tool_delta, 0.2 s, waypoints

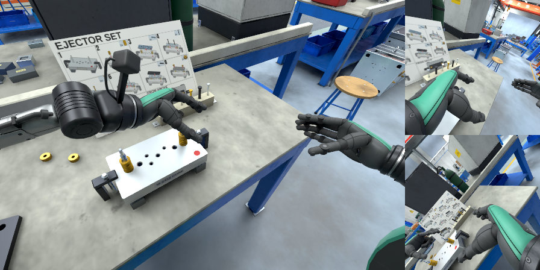R 244 289 283, -96 19 19, 21 13 97, 96, tips 15 -12 123, 21 106 124, 4 106 125, -13 107 122, -28 104 102. L 0 279 301, 81 59 -4, -4 -2 -100, 85, tips 15 2 124, 23 -95 127, 6 -100 125, -10 -40 66, -21 -39 60. Base. Head -15 39. Camera 479, 3 73 68, 100 -4 0

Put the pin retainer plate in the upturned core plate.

R500500500 L416489422506481488498t500500500i500495498m500503500r500500499l501500499 B500500499 E500499
